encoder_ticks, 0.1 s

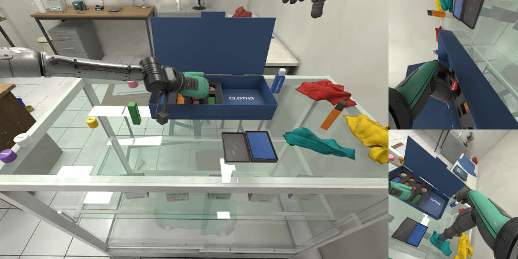R joints 107 49 -64 98 -103 101 -135, 488 -199 347, 0 0 -100, 100 0 0, 96, tips 15 -12 123, 21 106 124, 4 106 125, -13 107 122, -28 104 102. L joints 104 29 -118 91 71 -15 -23, 601 -9 60, 70 -1 -71, 1 100 0, 14, tips 16 -26 124, 15 -64 125, 7 -45 63, -10 -43 56, -22 -42 51. Torso joints 361. Base. Head 0 44. Camera 95 0 414, 70 0 -71, 0 -100 0
3264,2600,1323,3166,878,3201,514,96,15,-12,123,21,106,124,4,106,125,-13,107,122,-28,104,102,3236,2374,704,3079,2856,1875,1781,14,16,-26,124,15,-64,125,7,-45,63,-10,-43,56,-22,-42,51,361,0,0,2048,2047,2548

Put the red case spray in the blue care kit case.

3264,2600,1323,3166,878,3201,514,96,15,-12,123,21,106,124,4,106,125,-13,107,122,-28,104,102,3236,2375,704,3080,2856,1875,1782,14,16,-25,124,15,-65,125,7,-45,63,-11,-43,56,-21,-41,52,361,0,0,2048,2047,2548
